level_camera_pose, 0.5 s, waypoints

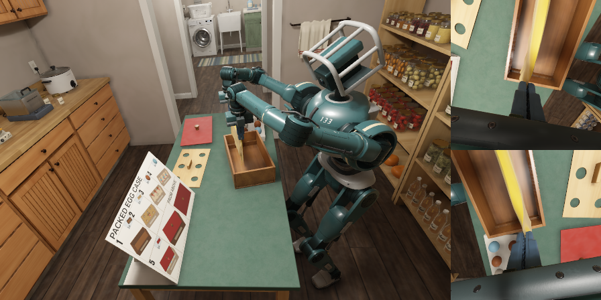R -28 590 1129, -1 100 0, -99 -1 -13, 2. L 7 588 906, 1 100 3, 99 -1 13, 2. Base. Camera 839, -6 58 81, 99 10 0
R493648532499600500401499487002 L502647476501600503599499513002 B500500500

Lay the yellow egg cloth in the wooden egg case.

R490670533499600500401499486000 L498669478501600503599499513000
